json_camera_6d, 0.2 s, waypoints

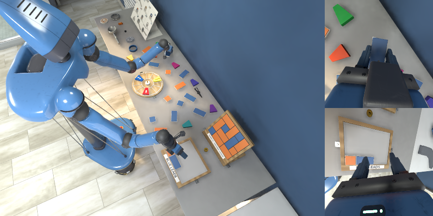R 114 274 1197, 49 55 67, 58 36 -73, 59. L 58 -513 1784, 22 -3 98, 93 31 -20, 46. Base. Camera 2178, -2 -51 -86
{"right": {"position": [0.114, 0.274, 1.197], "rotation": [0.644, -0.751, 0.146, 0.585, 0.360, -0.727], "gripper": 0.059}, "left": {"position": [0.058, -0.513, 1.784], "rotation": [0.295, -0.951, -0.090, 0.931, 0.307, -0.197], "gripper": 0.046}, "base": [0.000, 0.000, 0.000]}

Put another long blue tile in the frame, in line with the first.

{"right": {"position": [0.114, 0.274, 1.197], "rotation": [0.644, -0.751, 0.146, 0.585, 0.359, -0.727], "gripper": 0.059}, "left": {"position": [0.060, -0.468, 1.757], "rotation": [0.415, -0.901, -0.123, 0.859, 0.433, -0.272], "gripper": 0.036}, "base": [0.000, 0.000, 0.000]}
